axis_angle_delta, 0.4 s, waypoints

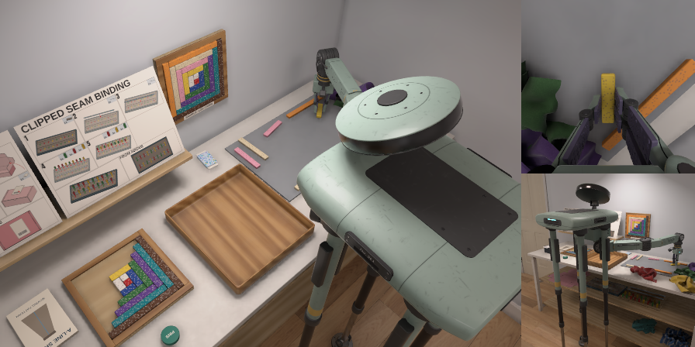R 747 -466 38, 0 -1 -100, 73 68 0, 21. Base. Camera -230 635 1203, 52 -42 -74, -61 -79 2

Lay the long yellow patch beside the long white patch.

position: -1.3 5.5 6.9; rotation: 0.12 0.08 0.99 3.8; gripper: 1.1
